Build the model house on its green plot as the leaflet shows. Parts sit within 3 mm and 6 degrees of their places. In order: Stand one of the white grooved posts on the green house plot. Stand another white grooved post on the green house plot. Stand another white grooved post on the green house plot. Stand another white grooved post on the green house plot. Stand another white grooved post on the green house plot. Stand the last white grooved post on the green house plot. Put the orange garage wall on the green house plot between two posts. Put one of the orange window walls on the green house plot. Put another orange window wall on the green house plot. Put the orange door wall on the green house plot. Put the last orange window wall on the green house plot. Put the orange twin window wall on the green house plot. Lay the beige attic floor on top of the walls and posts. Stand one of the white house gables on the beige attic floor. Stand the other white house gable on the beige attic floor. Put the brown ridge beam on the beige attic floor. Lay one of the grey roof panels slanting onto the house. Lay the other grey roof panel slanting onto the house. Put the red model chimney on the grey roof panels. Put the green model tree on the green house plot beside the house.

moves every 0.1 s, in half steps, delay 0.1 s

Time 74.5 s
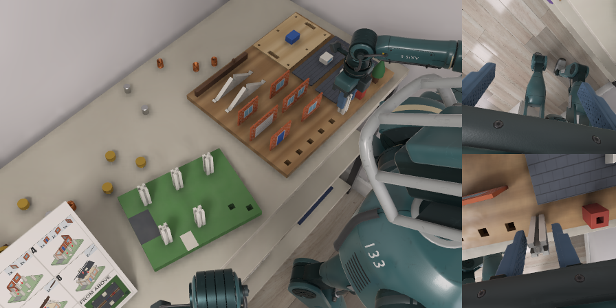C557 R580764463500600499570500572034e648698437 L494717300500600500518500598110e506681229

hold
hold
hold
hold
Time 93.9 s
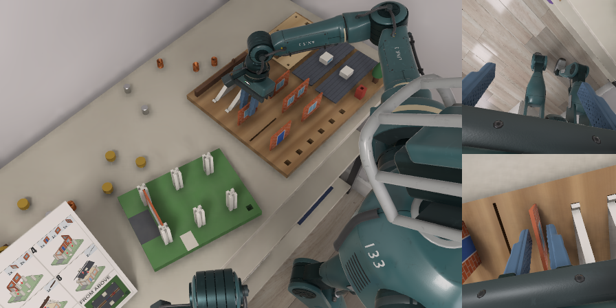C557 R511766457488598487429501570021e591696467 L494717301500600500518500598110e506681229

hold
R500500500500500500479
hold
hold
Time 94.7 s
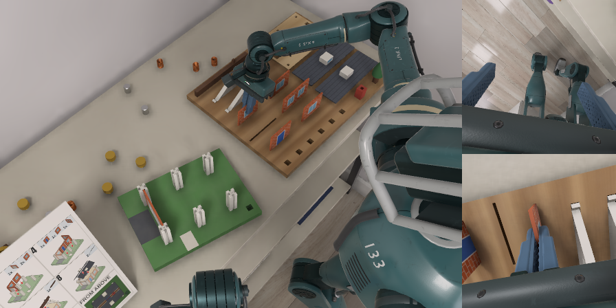C557 R511765457488598487429501570003e591696467 L494717301500600500518500598110e506681229

R487448487502502500500
R473438470502504498500
R452440450500506498500
R438450435500508498500e430494500
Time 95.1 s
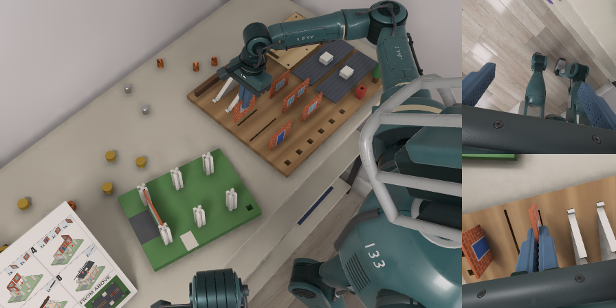C557 R508755453488599488430500571003e589695467 L494717300500600500518500598110e506681229

R430456425502510498500e417492495
R428458424502510498500e411492491
R427462422500510500500e408494483
R427464422500510500500e410490475
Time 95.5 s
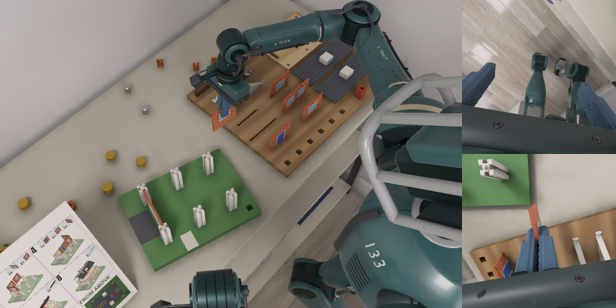C557 R493746438489599490435501576003e573694466 L494717300500600500518500598110e506681229

R429466422502510498500
R427470422502510498500
R425472422502510500500
R425476420500510500500
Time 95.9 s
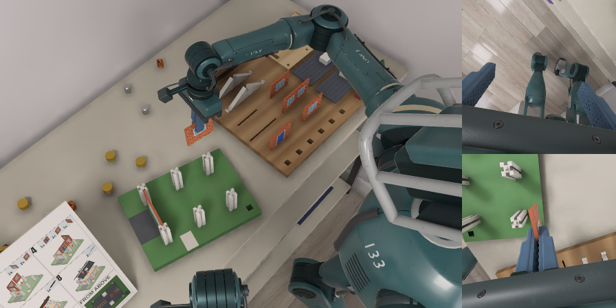C557 R478739422490599491441501581003e553692460 L494717300500600500518500598110e506681229

R427480420500510498500
R427484420502510498500
R430500424502510500500
R438518431502508500500
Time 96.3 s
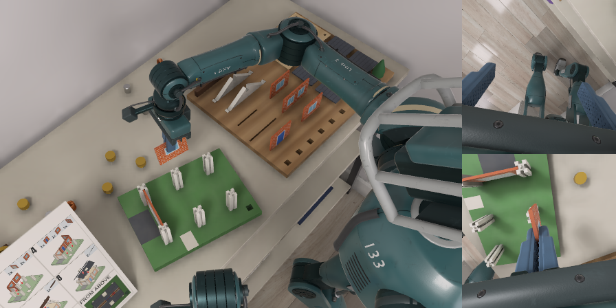C557 R463735405491599493447501585003e534689447 L494717301500600500518500598110e506681229

R460532455500506500500
R480532480
R494522497
R500510500
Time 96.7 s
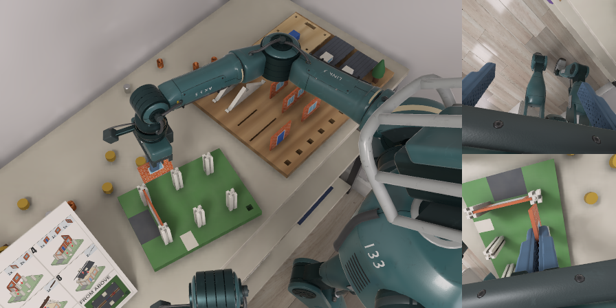C557 R455741397491599494450501587003e525692437 L494717301500600500518500598110e506681229

hold
hold
R500504502
R500508502
R500510502
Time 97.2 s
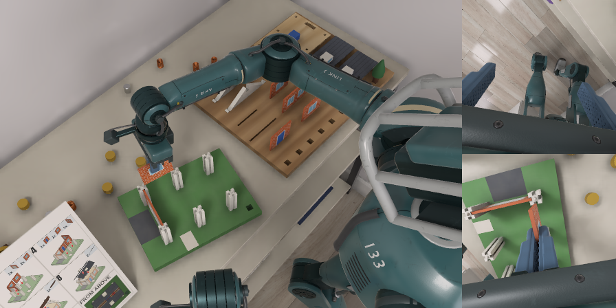C557 R455742397491599493450501587003e525692437 L494717300500600500518500598110e506681229

R500508500
R500506500
R500506500
R498508498
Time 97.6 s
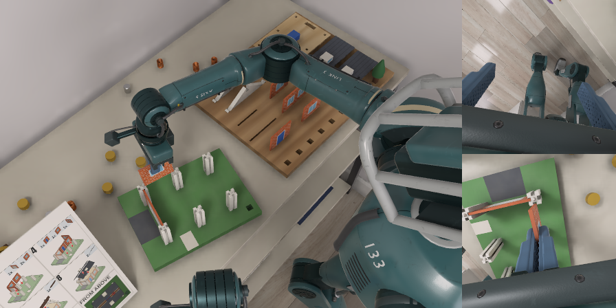C557 R455743397491599493450501587003e525693437 L494717300500600500518500598110e506681229

hold
R498506498
R500508500
R502510502497502506500
